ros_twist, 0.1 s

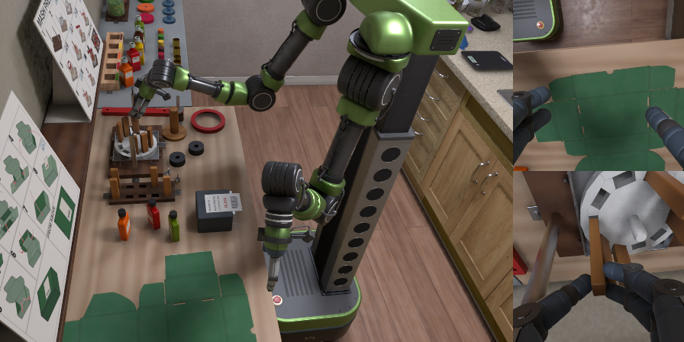R 694 -259 148, 49 4 -87, -2 100 3, 8, tips 0 -13 145, 12 12 146, -12 12 147. L 342 510 263, 0 0 -100, 17 99 0, 90, tips 0 54 145, 12 -53 147, -12 -53 147. Base. Camera 550 1103 1170, -17 -70 -69, -98 15 9

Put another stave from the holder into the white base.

right_twist: {linear: {x: -0.001, y: 0.002, z: -0.028}, angular: {x: 0.00, y: 0.00, z: 0.00}}
right_gripper: {position: 0.000}
right_thumb: {thumb_x: 0.000, thumb_y: 0.000, thumb_z: 0.000}
right_index: {index_x: 0.000, index_y: 0.000, index_z: 0.000}
right_middle: {middle_x: 0.000, middle_y: 0.000, middle_z: 0.000}
left_twist: {linear: {x: 0.000, y: 0.000, z: 0.000}, angular: {x: 0.00, y: 0.00, z: 0.00}}
left_gripper: {position: 0.090}
left_thumb: {thumb_x: 0.000, thumb_y: 0.000, thumb_z: 0.000}
left_index: {index_x: 0.000, index_y: 0.000, index_z: 0.000}
left_middle: {middle_x: 0.000, middle_y: 0.000, middle_z: 0.000}
cmd_vel: {linear: {x: 0.000, y: 0.000}, angular: {z: 0.00}}
